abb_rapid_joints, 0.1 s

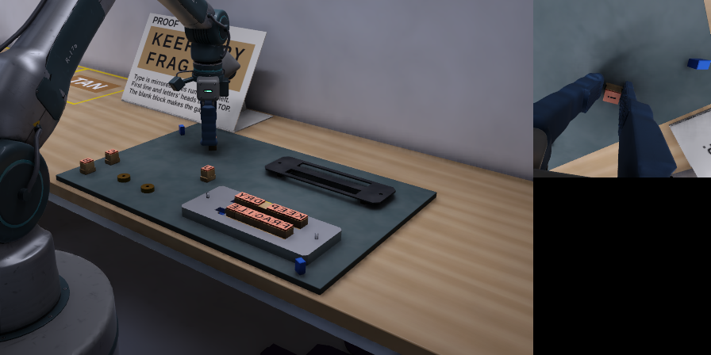R joints -20 47 75 0 59 65, 652 227 35, -1 0 -100, 71 70 -1, 27. Torso joints 125. Base. Camera -260 -699 523, 70 58 -41, 64 -77 1
MoveAbsJ [-20.0,46.7,75.2,0.2,58.6,65.1], vmax, fine, tool0;
g_MoveTo 27.5;
Set_torso [124.9];
Set_base [0.0,0.0,0.0];

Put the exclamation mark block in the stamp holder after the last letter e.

g_MoveTo 0.5;
